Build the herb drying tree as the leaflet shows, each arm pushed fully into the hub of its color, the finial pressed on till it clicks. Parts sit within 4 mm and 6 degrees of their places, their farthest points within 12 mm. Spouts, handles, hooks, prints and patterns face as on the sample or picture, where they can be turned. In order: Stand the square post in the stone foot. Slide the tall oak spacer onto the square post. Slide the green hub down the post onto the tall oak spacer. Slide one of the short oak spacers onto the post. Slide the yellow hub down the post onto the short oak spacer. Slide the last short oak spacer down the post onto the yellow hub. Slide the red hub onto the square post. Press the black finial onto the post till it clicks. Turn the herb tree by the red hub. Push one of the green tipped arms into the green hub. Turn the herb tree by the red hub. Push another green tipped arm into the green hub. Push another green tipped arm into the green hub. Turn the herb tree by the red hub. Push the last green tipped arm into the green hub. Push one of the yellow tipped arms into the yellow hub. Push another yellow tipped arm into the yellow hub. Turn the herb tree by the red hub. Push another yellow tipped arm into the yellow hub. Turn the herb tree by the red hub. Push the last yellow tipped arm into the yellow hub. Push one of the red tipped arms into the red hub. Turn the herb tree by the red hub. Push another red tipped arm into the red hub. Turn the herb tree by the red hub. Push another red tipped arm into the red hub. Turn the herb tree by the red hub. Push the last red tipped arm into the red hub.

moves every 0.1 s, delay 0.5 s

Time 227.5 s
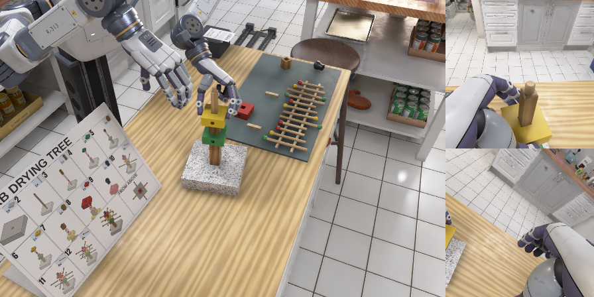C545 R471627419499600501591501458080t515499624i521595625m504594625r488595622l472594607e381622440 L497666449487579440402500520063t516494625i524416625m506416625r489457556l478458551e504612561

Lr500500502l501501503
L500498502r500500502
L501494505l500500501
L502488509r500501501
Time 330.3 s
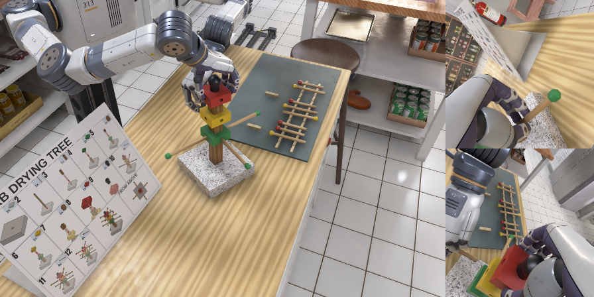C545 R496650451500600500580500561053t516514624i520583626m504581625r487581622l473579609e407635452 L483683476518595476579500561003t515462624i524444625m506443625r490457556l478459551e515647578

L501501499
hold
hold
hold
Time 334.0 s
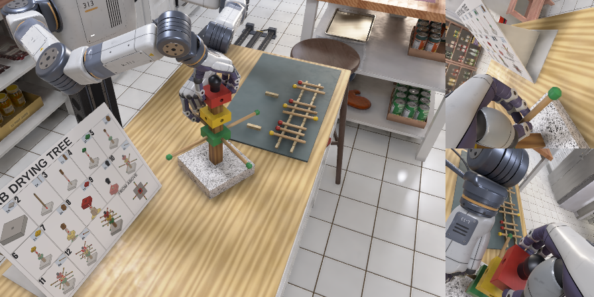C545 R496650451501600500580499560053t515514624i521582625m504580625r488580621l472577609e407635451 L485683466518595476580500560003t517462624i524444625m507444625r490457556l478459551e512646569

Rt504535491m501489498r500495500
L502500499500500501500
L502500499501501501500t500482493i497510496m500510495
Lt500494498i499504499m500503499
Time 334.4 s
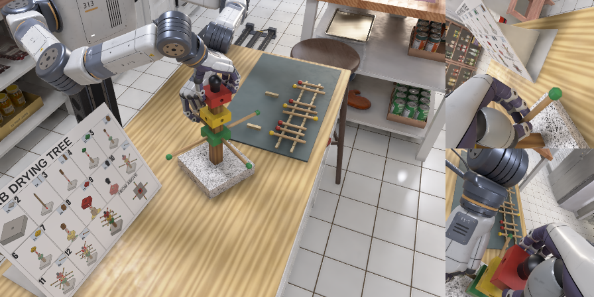C545 R496650451501600500580499560053t515514624i521582625m504580625r488580621l472577609e407635451 L485683466518595476580500560003t517462624i524444625m507443625r490457556l478459551e512646569

L502499499t500501500i500499500m500499500
Lt500503500i501497500m499497500
R500502500t502527495i500485498m500492499r500496500 L501499499t500505500i500495500m500495500
Rt500509499i500495500m500497500r500499500 L499496501t499507500i500493500m500493500r500502504l500500503
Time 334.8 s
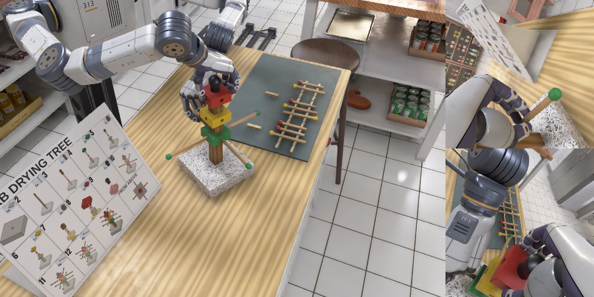C545 R496650451501600500580499560053t515514624i521582625m505580625r487580621l472577609e407635451 L485683466517595476580500560003t517462624i524444625m506443625r490457556l478459551e512647569

Rt499499500i500501500m500501500r500501500l500501500 L497491503t498505500i499495500m500495500r500501504l500501503
Rt499497500i500503500m500503500r500504500l500504500 L497485507i499498500m500498500r500502507l501502506
Rt500496500i500505500m500505500r500506500l500505500 L498483509501500501500l500501503
R500498500t500488500i500512500m500512500r500511500l500513499 L506486513501498501500r500500504
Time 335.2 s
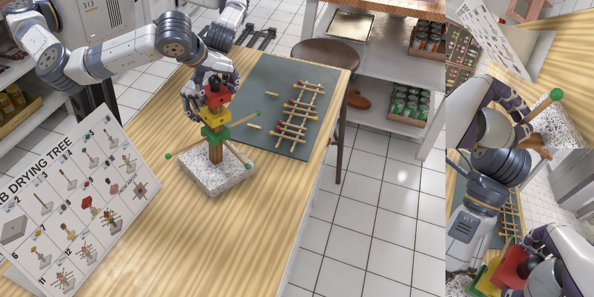C545 R496650451501600500580499560053t516514624i521582625m505580625r487580621l472577609e407635451 L486682466517596476581500559010t517465624i525440626m506440625r490457556l478459551e512646569

R500494500t500490500i500509500m500508500r500508500 L517492515501496502500t500499500i500501500r500500504l500501504
R500488500500502501500t499494500i500502500 L532501519501493502500t500495499i500503499m500502499r500500502l501501503
R501486501500506501500t499500500l500503499 L542510521502491503500t500498500i500502500m500503500r500501502l501501503e508504526
R501487500500512501500 L549517522503489503500t500495499i500503499m500503499r500501500l501500500e507506526
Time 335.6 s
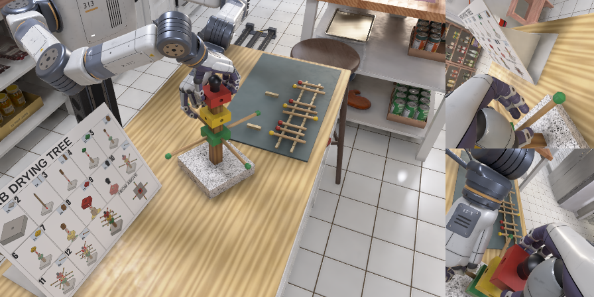C545 R496650451501600500580499560059t516510624i521586625m505583626r487584622l472581609e407635451 L485677468517596476580500559019t515470624i524436626m506436625r490459562l479460556e513644570

R501491499500518500500m499500500 L553519522503489503500t501490497i499506498m500505498r500500497l500499498e506506526
R500495499500526500500 L554520522503489503500t500499500i500501500m500501500r499500500l500499500e504509524
R500498500500531500500 L554520522502489503500t500496499i500502500m500502500r500500499l500500499e503509522
R500499500500535500500 L555520523502489503500t499505501i501497501m500498501r500500502l500500502e502508520
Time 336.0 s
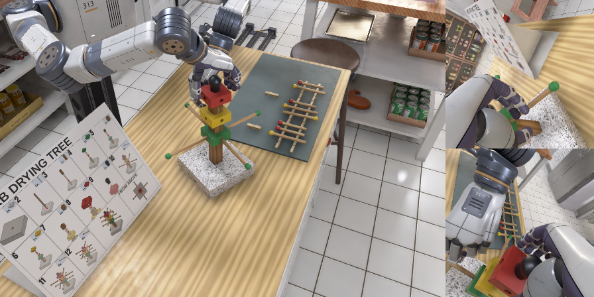C545 R496646451500600500582500558075t515501624i521592626m505591626r487591622l472592608e407633452 L495677475516596479575501566014t515467624i524438625m506437625r490459566l479461559e516645578

R501500500500536500500 L555520524502489503500t500505502m500498501e502506516
R502500500500537500500 L554519523503489503500m500498501l500500501
R502500501500537500500 L554519522503488503500t500503501
R501500500501536500500 L554519522503489503500
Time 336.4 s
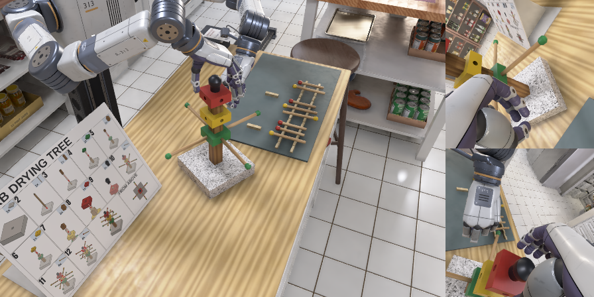C545 R496644451500600500596500529074t515502624i521591626m504591626r487591622l472593608e402632448 L516684484515598485564502576007t515463623i523441625m506440624r490460565l479460558e518648588

R500500500501535500500 L554520523502489503500
R501501500500531500500 L553520522502489503500
R502503501500525500500 L549520520502489503500
R503506500500522500500e510494507 L542520517502491502500
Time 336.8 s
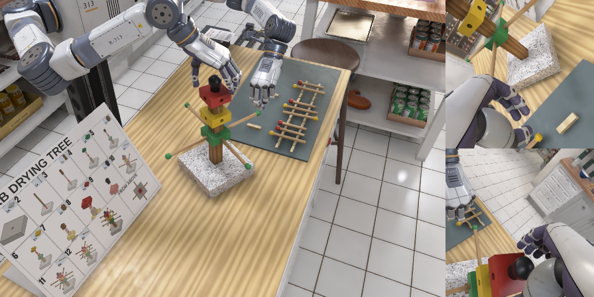C545 R497644451500600500599500486074t515502624i521591626m504591626r487591622l472593608e399632447 L535691492512599490554502584013t515467625i524439625m506439625r490460566l478461560e518650592

R503508499500521500500t500505500i500496500m500495500r500495500l500492502e509495507 L532519513502494501500
R503510499500517500500l501491501 L519514507501496500500
R503511499500514500500t500505500i500496500m500495500r500495500 L510510504
R503510500500508500500t500505500i500496500m500495500r500495500l500495500
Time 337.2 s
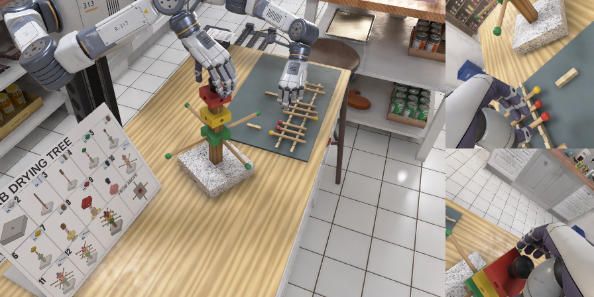C545 R497644451500600500581500441074t515502624i521591626m504591626r487591622l472593608e402628449 L558700503508600495538502592014t515468624i524439625m506438625r490460566l478461559e517653590

R502507500500505500500t500504500i500496500m500495500r500495500l500495500
R501504499t500504500i500496500m500495500r500495500l500494500 L500500500
Rt500504500i500496500m500495500r500495500l500495500
Rt500499500i500496500m500494500r500495500l500495500
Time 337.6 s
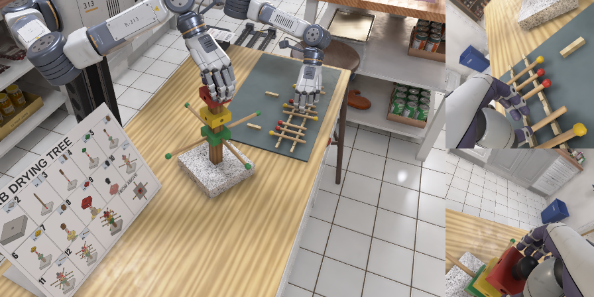C545 R498648450501600501564500423065t515507624i521587626m504586626r487587622l473584609e405627451 L567706506507600497532501595014t515468624i524439625m506438625r490460566l478461559e516654584

Rt500499500i500501500m500494500r500495500l500494500
Rt500507500i500498500m500499500l500501500
Rt501522498i500491499m500498499r500498500
Rt502535493i499484498m500495498r501497499
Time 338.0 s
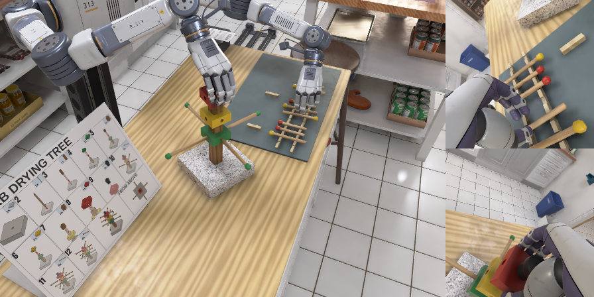C545 R499650450501600500560500420057t515510624i521584626m504581626r487581622l473578609e406628452 L568707506507600497532501595014t515468624i524439625m506438625r490460566l478461559e516654584

Rt503536491i499482497m501491497r501495499
Rt503536491i499480497m501488497l500498500
R500500500
hold
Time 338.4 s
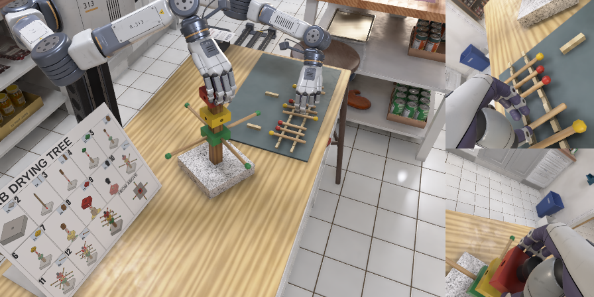C545 R499650450501600500561500420055t515511625i521582626m504579626r487578622l472576609e406628452 L568707506507600497532501595014t515468624i524439625m506438625r490460566l478461559e516654584

L500499500
hold
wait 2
L499502500
L499505500501500501500
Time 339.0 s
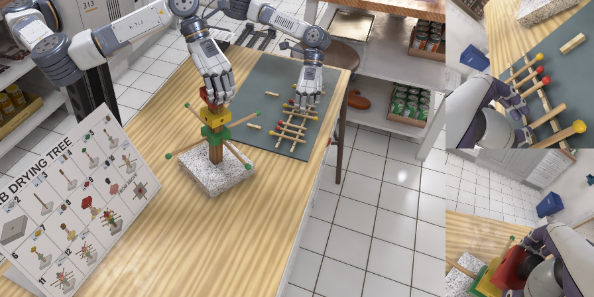C545 R499650450501600500561500421052t515513624i521582625m504578625r488579622l472576609e406628451 L568707506507600497532501595014t515468624i524439625m506438625r490460566l478461559e516654584

L498510501
L498513500
L499515500
L499515500
L500512500
L500507500
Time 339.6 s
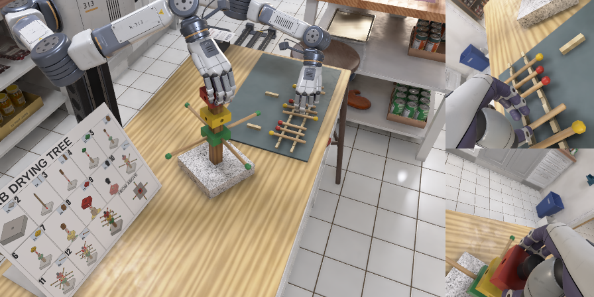C545 R499650450501600500561500421052t515513624i521582625m504578625r488579622l472576609e406628451 L567708507506600498532500595014t515468624i524439625m506438625r490460566l478461559e516655584

L500503500
Rt504535491m500489498r500494499
hold
Lt500495500i500504500m500505500
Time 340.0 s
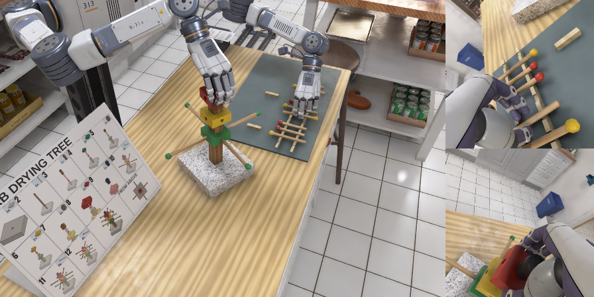C545 R499650450501600500561500421052t515513624i521582625m504578625r488579622l472576609e406628451 L567713507506600498532500595014t515468624i524439625m506438625r490460566l478461559e515657583

hold
Lt500495500i500504500m500505500
Lt500499500i500504500m500501500
Lt500495498i499502499m500503498
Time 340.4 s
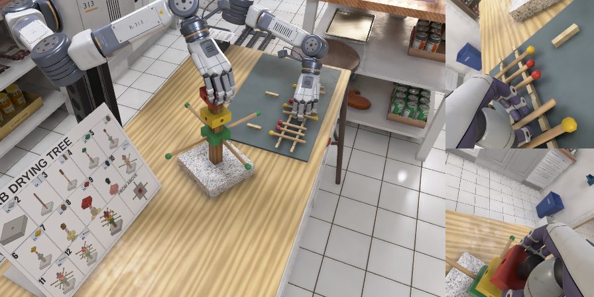C545 R499650450501600500561500421052t515513624i521582625m504578625r487578621l472576609e406628451 L567715507506600498532500595014t515468624i524439625m506438625r490460566l478461559e515658583

Lt501485495i498505498m499507497r500500498l501500498
Lt503476490i498509496m499511495r500500497
Lt503475490i498511496m499511495l501500497
Lm500512494r500500497
